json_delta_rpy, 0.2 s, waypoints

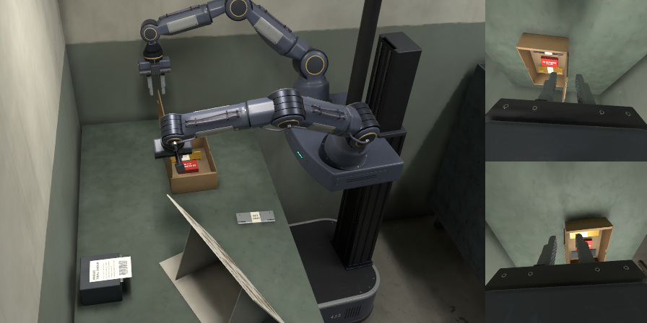R 614 -294 225, -2 18 -98, -100 5 3, 32. L 634 104 223, -5 -50 -86, 100 -5 -3, 32. Base. Camera 841 1441 1307, -24 -74 -63, -96 28 4

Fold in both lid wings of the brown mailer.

{"right": {"position": {"x": -0.5, "y": 0.0, "z": 0.4}}, "left": {"position": {"x": 1.6, "y": -0.7, "z": 0.8}, "rotation": {"roll": 0.0, "pitch": -0.3, "yaw": -0.3}}}
